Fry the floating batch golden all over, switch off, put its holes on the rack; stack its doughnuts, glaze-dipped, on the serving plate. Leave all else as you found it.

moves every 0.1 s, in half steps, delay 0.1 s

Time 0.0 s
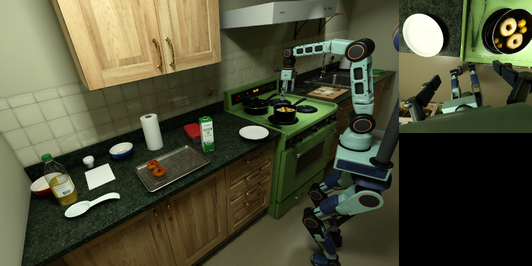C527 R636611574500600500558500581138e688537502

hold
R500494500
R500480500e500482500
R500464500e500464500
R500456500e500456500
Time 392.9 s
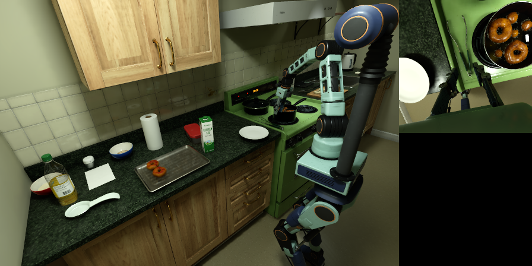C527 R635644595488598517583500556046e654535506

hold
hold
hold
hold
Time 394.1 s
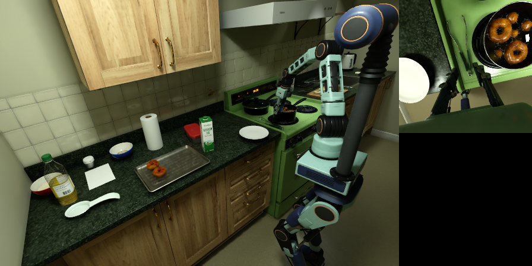C527 R635644595488598517583500556046e654535506

hold
hold
hold
hold
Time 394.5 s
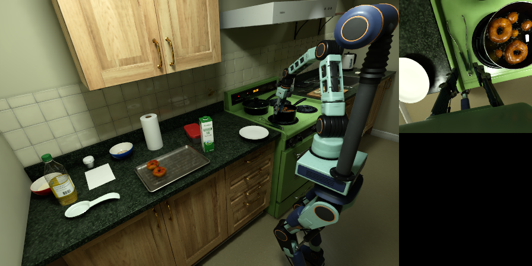C527 R635644595488598517583500556046e654535506

hold
hold
hold
hold
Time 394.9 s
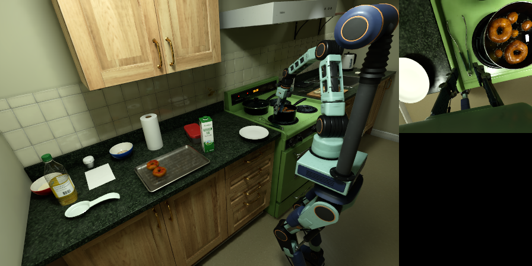C527 R635644595488598517583500556046e654535506

hold
hold
hold
hold
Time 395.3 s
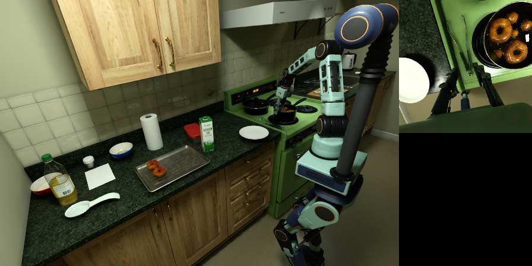C527 R635644595488598517583500556046e654535506

hold
hold
hold
hold
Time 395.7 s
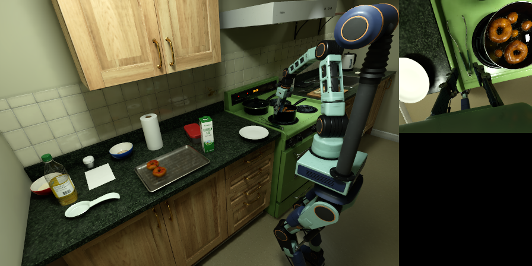C527 R635644595488598517583500556046e654535506

hold
hold
hold
hold
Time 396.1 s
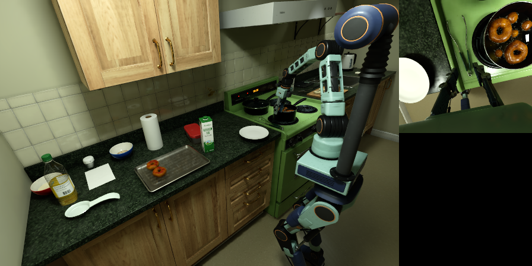C527 R635644595488598517583500556046e654535506

hold
hold
hold
hold
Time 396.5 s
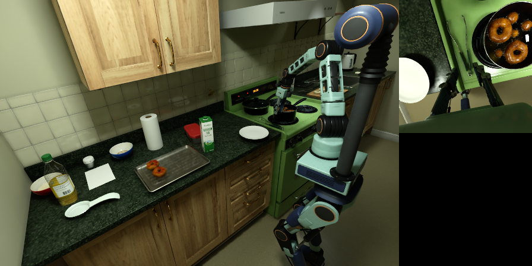C527 R635644595488598517583500556046e654535506

hold
hold
hold
hold
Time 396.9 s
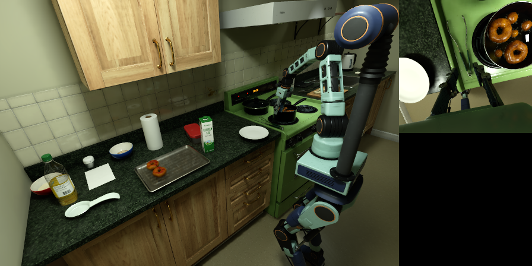C527 R635644595488598517583500556046e654535506

hold
hold
hold
hold
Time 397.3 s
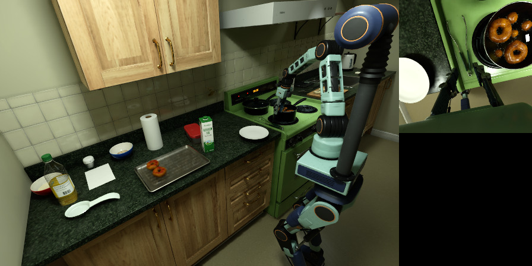C527 R635644595488598517583500556046e654535506

hold
hold
hold
hold
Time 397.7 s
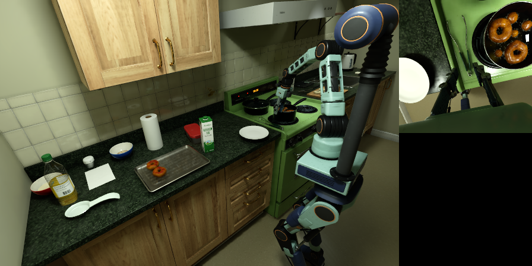C527 R635644595488598517583500556046e654535506

hold
hold
hold
hold
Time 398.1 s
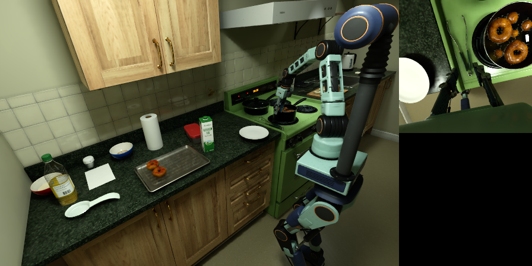C527 R635644595488598517583500556046e654535506

hold
hold
hold
hold
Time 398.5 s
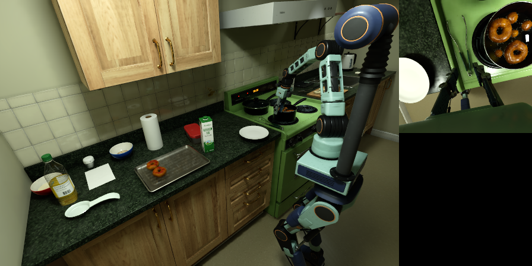C527 R635644595488598517583500556046e654535506

hold
hold
hold
hold
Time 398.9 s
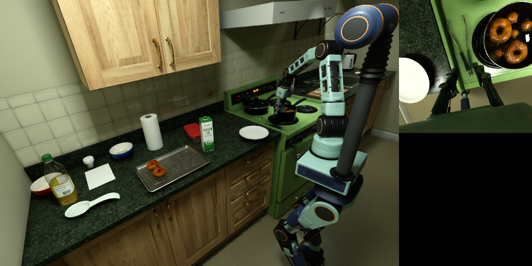C527 R635644595488598517583500556046e654535506

hold
hold
hold
hold
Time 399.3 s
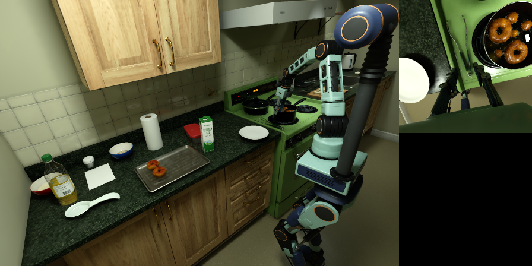C527 R635644595488598517583500556046e654535506

hold
hold
hold
hold
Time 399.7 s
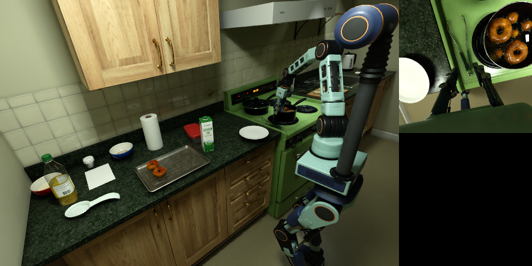C527 R635644595488598517583500556046e654535506

hold
hold
hold
hold
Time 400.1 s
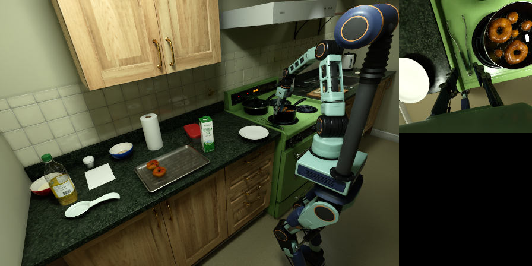C527 R635644595488598517583500556046e654535506

hold
hold
hold
hold
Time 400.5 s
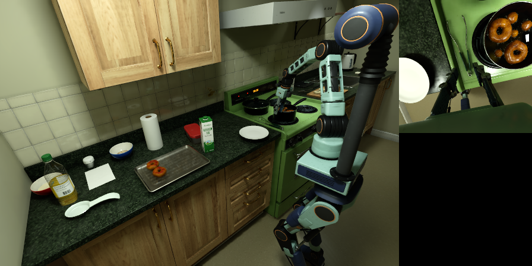C527 R635644595488598517583500556046e654535506

hold
hold
hold
hold
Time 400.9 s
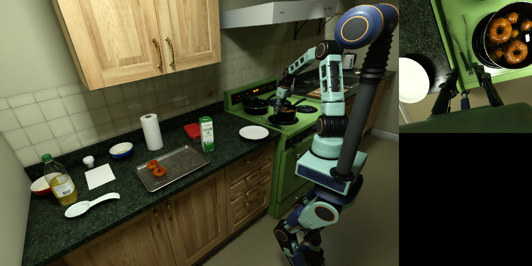C527 R635644595488598517583500556046e654535506

hold
hold
hold
hold
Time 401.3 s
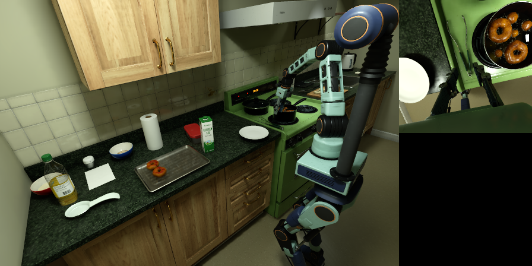C527 R635644595488598517583500556046e654535506

hold
hold
hold
hold
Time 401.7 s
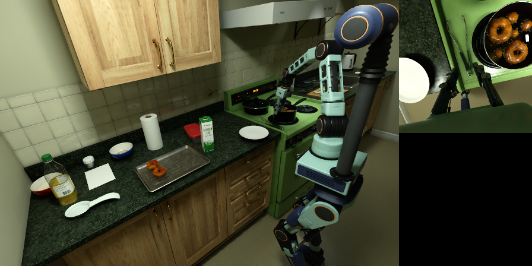C527 R635644595488598517583500556046e654535506

hold
hold
hold
hold
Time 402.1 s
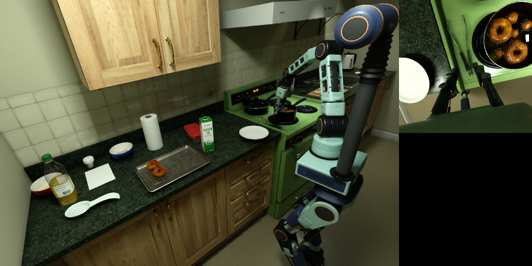C527 R635644595488598517583500556046e654535506

hold
hold
hold
hold
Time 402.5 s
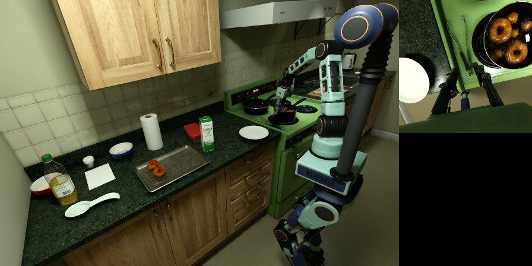C527 R635644595488598517583500556046e654535506

hold
hold
hold
hold
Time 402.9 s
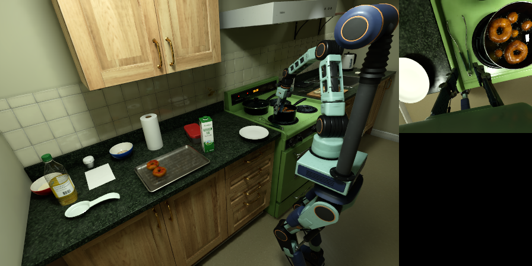C527 R635644595488598517583500556046e654535506

hold
hold
hold
hold
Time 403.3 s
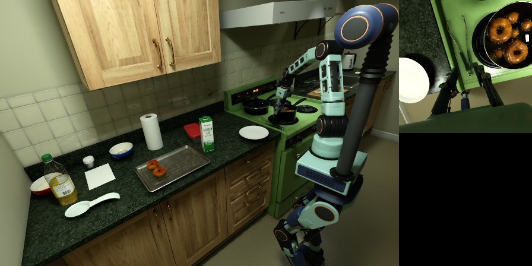C527 R635644595488598517583500556046e654535506

hold
hold
hold
hold
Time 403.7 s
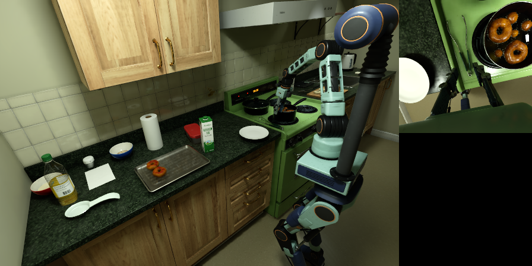C527 R635644595488598517583500556046e654535506

hold
hold
hold
hold
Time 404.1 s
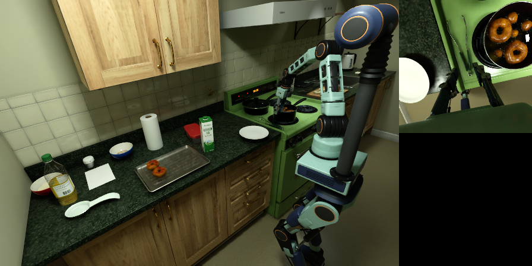C527 R635644595488598517583500556046e654535506

hold
hold
hold
hold
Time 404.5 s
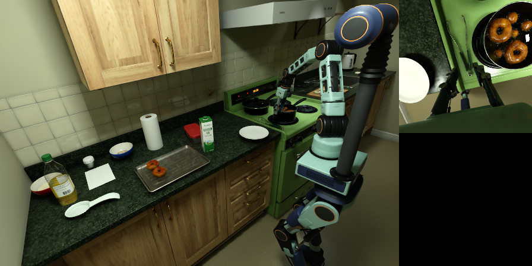C527 R635644595488598517583500556046e654535506

hold
hold
hold
hold
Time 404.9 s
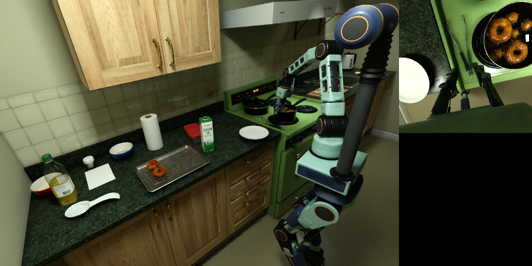C527 R635644595488598517583500556046e654535506

hold
hold
hold
hold
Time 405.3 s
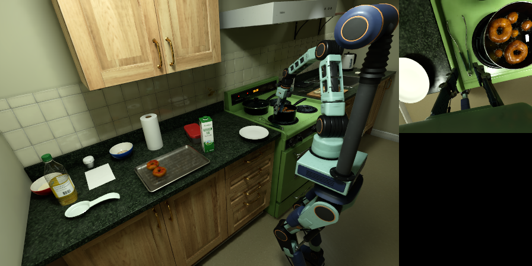C527 R635644595488598517583500556046e654535506

hold
hold
hold
hold
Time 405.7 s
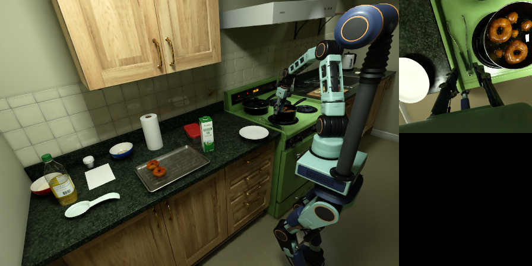C527 R635644595488598517583500556046e654535506

hold
hold
hold
hold
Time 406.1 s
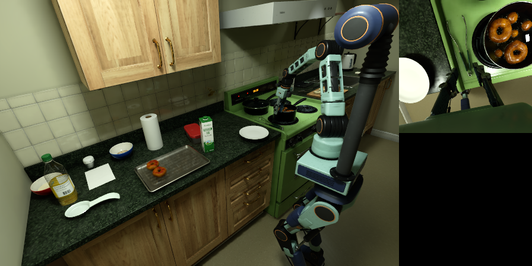C527 R635644595488598517583500556046e654535506

hold
hold
hold
hold
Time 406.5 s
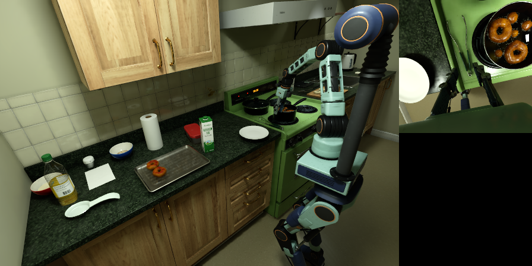C527 R635644595488598517583500556046e654535506

hold
hold
hold
hold
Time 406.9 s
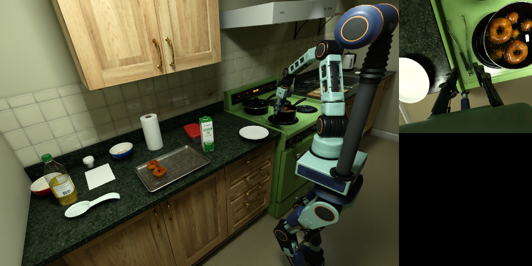C527 R635644595488598517583500556046e654535506

hold
hold
hold
hold
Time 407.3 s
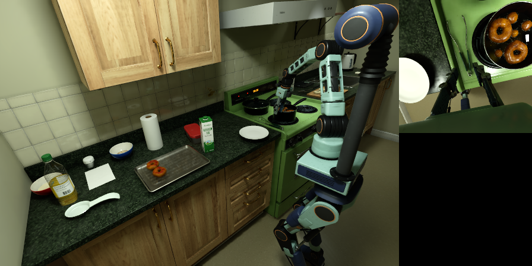C527 R635644595488598517583500556046e654535506

R500502500
R500518502502500500500
R497538505
R496556507502500502500
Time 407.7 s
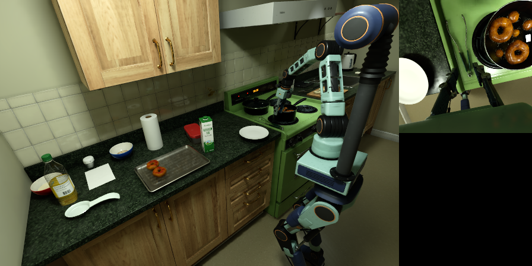C527 R635648595488598517583500556046e654536507

R494566509504498503500
R494570507
R495566505504500501500
R497558504
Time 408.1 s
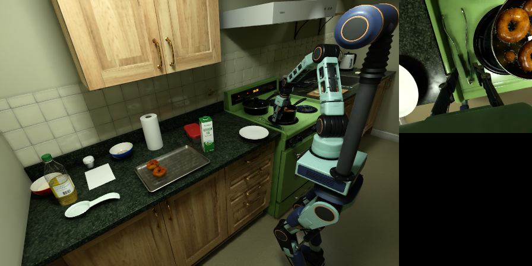C527 R634663597487597519582500557046e655541515

R500548502502500502500
R500540502
R502532500
R500518498
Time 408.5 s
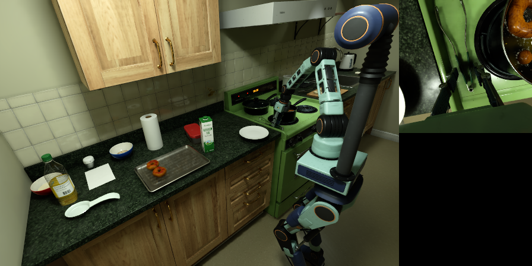C527 R634672597485597520582501557046e656545520

hold
R500500500
R500500500500500498467
R500500500
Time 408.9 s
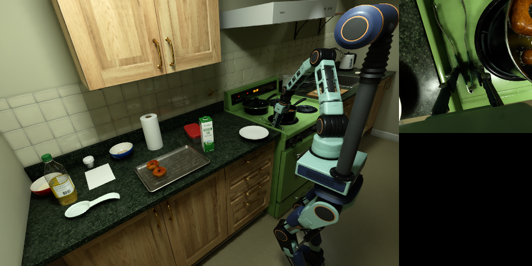C527 R634673597486597520582500557046e656545520

R500498500500500500500
hold
hold
hold
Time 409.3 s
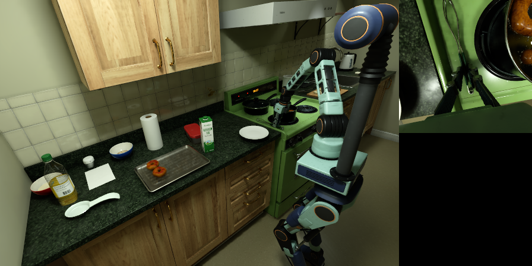C527 R634673597486597520582500557017e656545520

R500500500
hold
R500500500500500500496
hold
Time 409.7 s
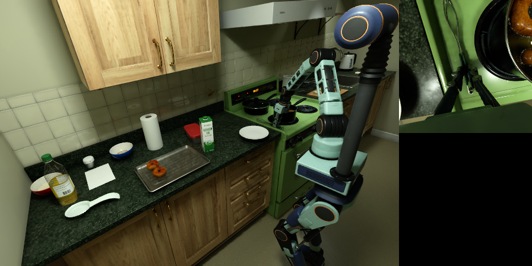C527 R634673597486597520582500557016e656545520

hold
hold
hold
hold
